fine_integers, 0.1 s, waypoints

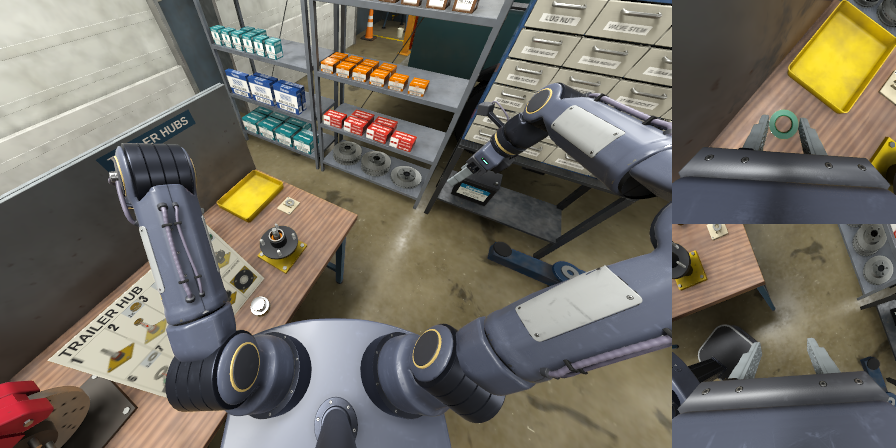R 503 -336 360, 26 25 -93, 69 -72 0, 66. L 546 515 143, 46 3 -89, 7 -100 0, 43. Base. Head 0 55. Camera 45 0 779, 57 0 -82, 0 -100 0
50309,-33618,35997,-27455,-10980,-5173,6562,54551,51477,14293,-30348,-1029,-7486,4271,0,0,0,6,9579

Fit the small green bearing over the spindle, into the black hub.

50357,-33619,35975,-27445,-10976,-5184,6562,55656,46555,16314,-30659,967,-7544,3823,-19,3,-11,-82,9454
